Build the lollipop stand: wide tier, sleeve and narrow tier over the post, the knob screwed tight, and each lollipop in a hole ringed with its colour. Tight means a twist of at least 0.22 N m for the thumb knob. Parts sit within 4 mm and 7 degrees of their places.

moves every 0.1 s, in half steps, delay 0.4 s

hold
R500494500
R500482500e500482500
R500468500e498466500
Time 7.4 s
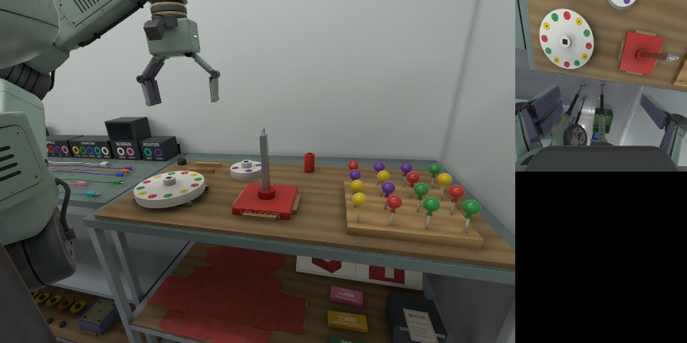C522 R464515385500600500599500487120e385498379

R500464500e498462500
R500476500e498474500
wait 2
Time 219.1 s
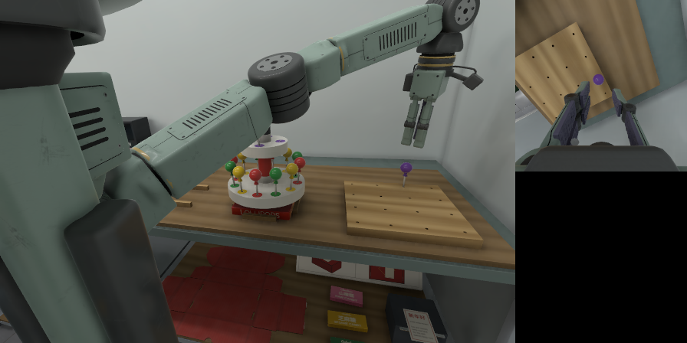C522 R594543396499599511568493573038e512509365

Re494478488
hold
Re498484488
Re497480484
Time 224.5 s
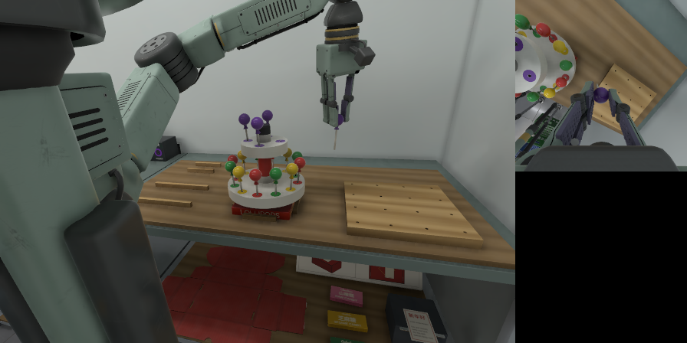C522 R543526394506599514596491527024e457496389

R422474493500528502500e432504491
R452500494500518504500e454502492
R480520497
R498522500
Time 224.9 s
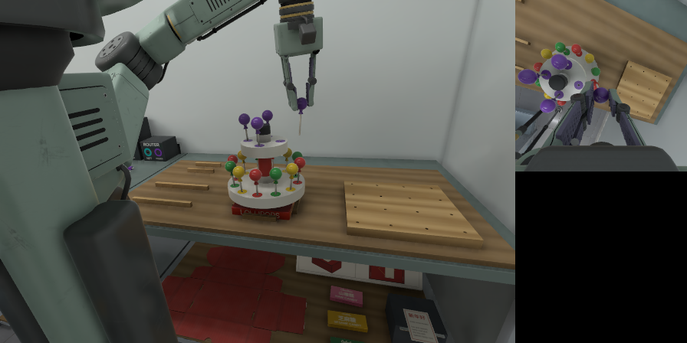C522 R523516392508599514599491504024e439495389

R502512500498500500500
R500504500
hold
hold
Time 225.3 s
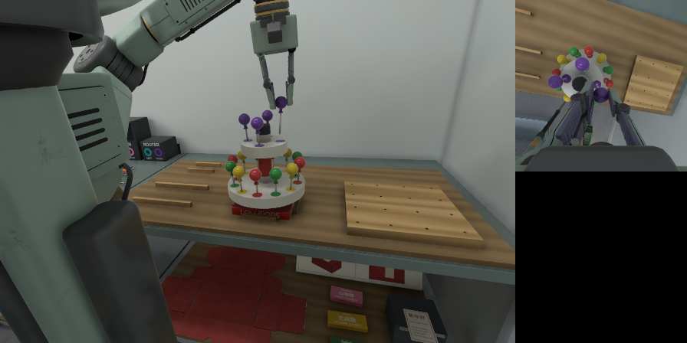C522 R514516391508599514600493493024e429496388

hold
R500500498
R502504494
R502506494500500502500
R500508498
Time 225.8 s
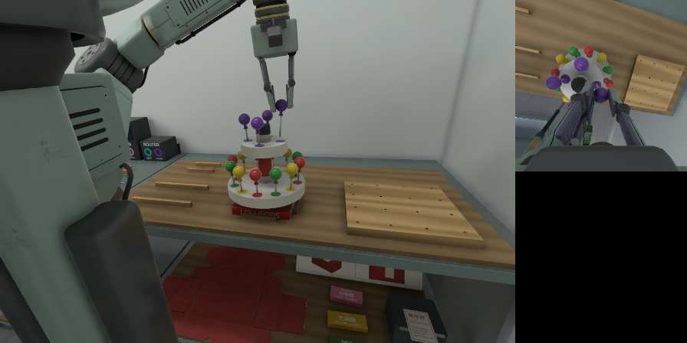C522 R514517391508599513599492493024e428497388

R500510500
R500512500
R500510500
R500510500
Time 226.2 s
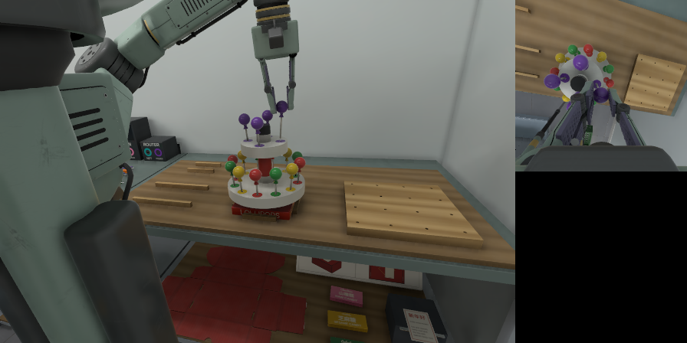C522 R514518391508599513600493493024e428497388

R500512500
R500512500
R500510500
R500510500
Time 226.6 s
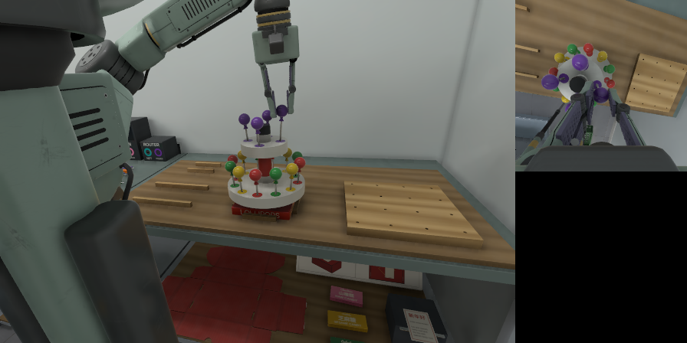C522 R514520391508599513600493493024e428498389

R500510500
R500512500
R500510500
hold
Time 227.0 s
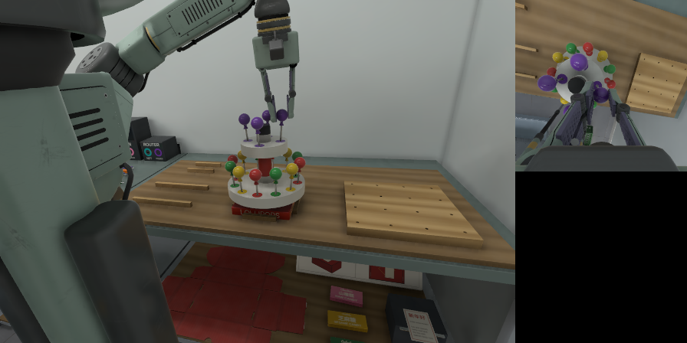C522 R514523391508599513600493493024e428499389

hold
R500502500500500500511
hold
hold
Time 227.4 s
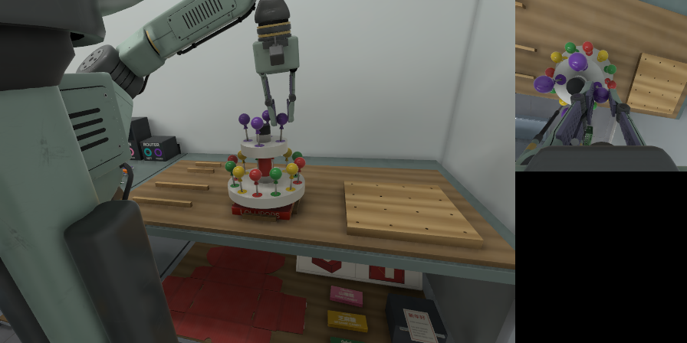C522 R514525391508599514600493493024e427500390

hold
hold
hold
R498488498
R498470496
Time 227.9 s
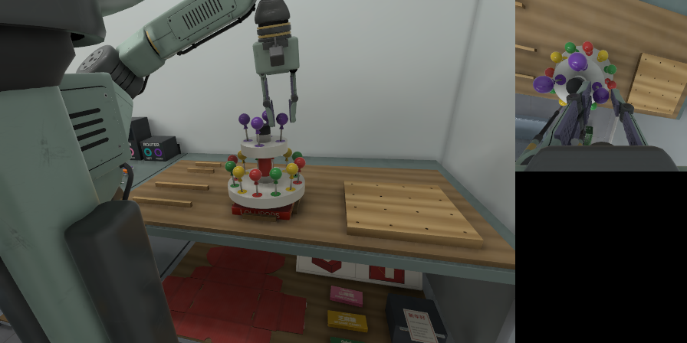C522 R514525391508599514600493493035e427500390

R505460478500500500535
R520464447
R535474421
R541482410
R537488417
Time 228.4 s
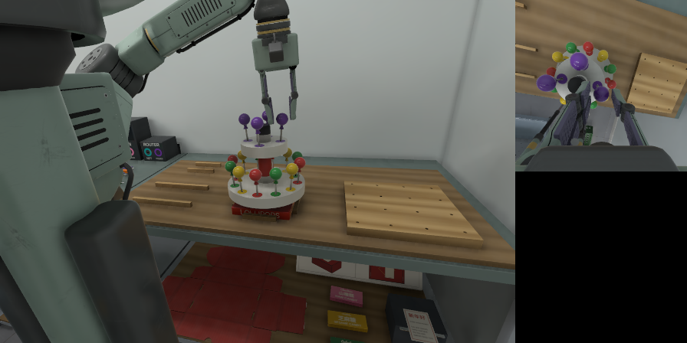C522 R514522390508599513600493493035e427499389

R526492439e542496502
R517494463e536510511
R509498484e520510509
Re504502502
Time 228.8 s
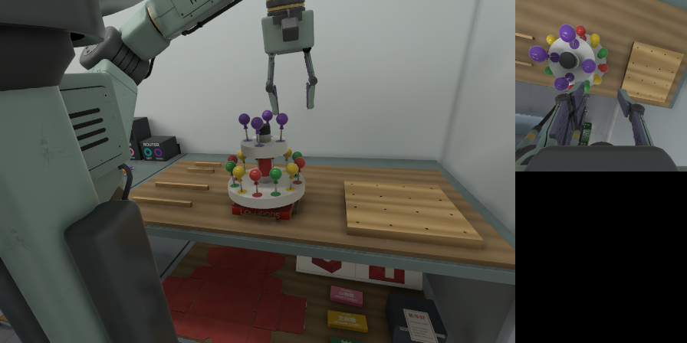C522 R520516376508599514600493493060e434492386

R500500498
hold
R500500500
hold
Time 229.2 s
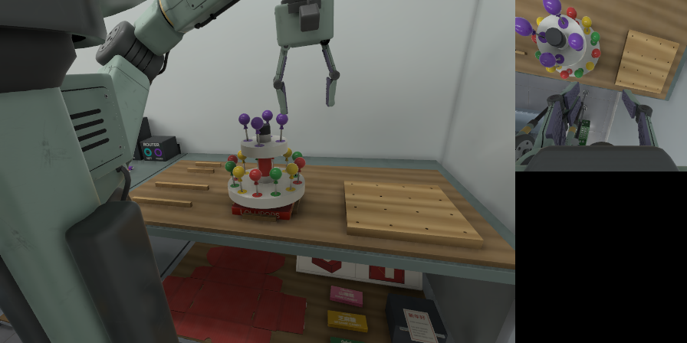C522 R524515367508599514600493494070e441492386

hold
hold
hold
hold
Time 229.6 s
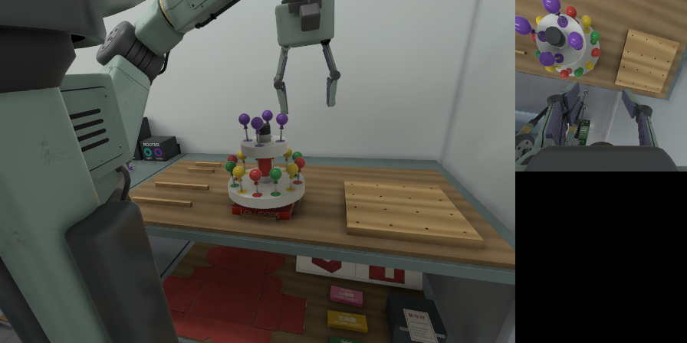C522 R524515367508599514600493493070e441492386

hold
hold
hold
hold
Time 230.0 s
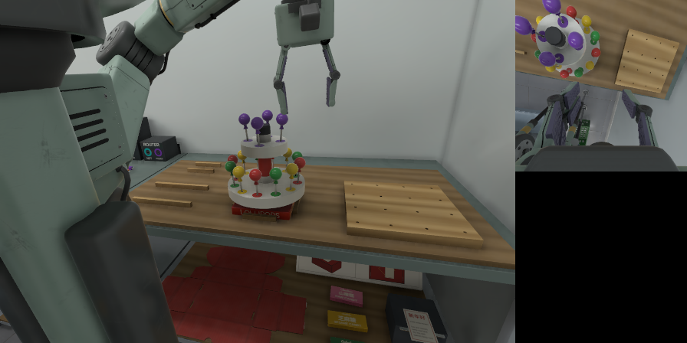C522 R524515367508599513600493493070e441492386

done
